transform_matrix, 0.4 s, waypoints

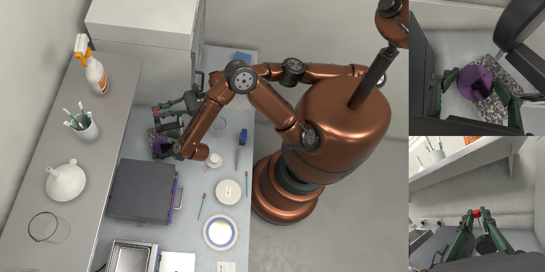R 509 634 306, 39 92 -7, 92 -39 0, 21. L 474 655 69, 69 22 -69, 30 -95 0, 99. Camera -52 899 1346, 31 -30 -90, -62 -78 4
right matrix: 0.029 0.922 0.386 0.509 0.064 -0.387 0.920 0.634 0.998 -0.002 -0.070 0.306; gripper: 0.021
left matrix: 0.659 0.303 0.689 0.474 0.212 -0.953 0.217 0.655 0.722 0.003 -0.692 0.069; gripper: 0.099

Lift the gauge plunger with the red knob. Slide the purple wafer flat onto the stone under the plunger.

right matrix: 0.028 0.922 0.386 0.508 0.060 -0.387 0.920 0.634 0.998 -0.003 -0.066 0.308; gripper: 0.017
left matrix: 0.656 0.314 0.687 0.491 0.214 -0.949 0.230 0.666 0.724 -0.004 -0.690 0.059; gripper: 0.096
